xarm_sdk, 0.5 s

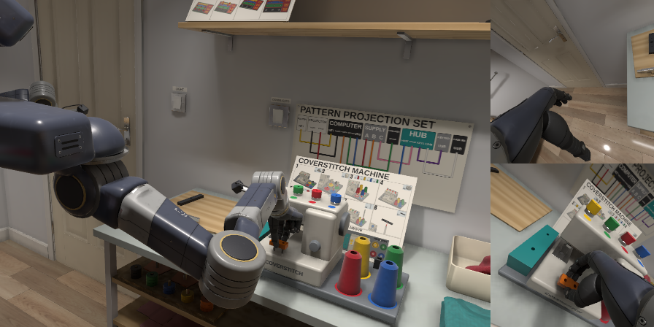R 486 -475 122, 9 0 -100, 98 -19 9, 17, tips 14 31 124, 23 63 125, 6 64 125, -10 43 56, -22 42 51. L 488 270 251, 0 0 -100, -86 -50 0, 96, tips 15 12 123, 21 -106 124, 4 -106 125, -13 -107 122, -28 -104 102. Base. Camera -432 -676 579, 92 31 -25, 34 -94 6
right.set_servo_cartesian([486.0, -474.7, 121.8, 175.0, -1.1, 79.0])
right.set_gripper_position(152)
right.move_thumb(14.3, 31.3, 124.2)
right.move_index(23.3, 63.3, 124.9)
right.move_middle(6.3, 63.6, 124.8)
right.move_ring(-10.1, 42.5, 56.1)
right.move_little(-22.0, 42.1, 51.1)
left.set_servo_cartesian([488.4, 269.9, 251.3, -180.0, 0.0, -59.9])
left.set_gripper_position(850)
left.move_thumb(15.1, 12.0, 123.1)
left.move_index(21.1, -105.7, 124.2)
left.move_middle(4.0, -106.2, 125.3)
left.move_ring(-12.6, -106.9, 121.5)
left.move_little(-28.2, -104.4, 102.2)
base.move(0.0, 0.0, 0.0)

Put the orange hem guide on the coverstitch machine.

right.set_servo_cartesian([489.5, -473.7, 109.4, 175.4, -1.4, 79.0])
right.set_gripper_position(22)
right.move_thumb(16.1, 47.3, 119.2)
right.move_index(22.4, 55.2, 122.3)
right.move_middle(5.9, 55.9, 121.8)
right.move_ring(-10.4, 42.0, 55.9)
right.move_little(-21.7, 42.2, 51.0)
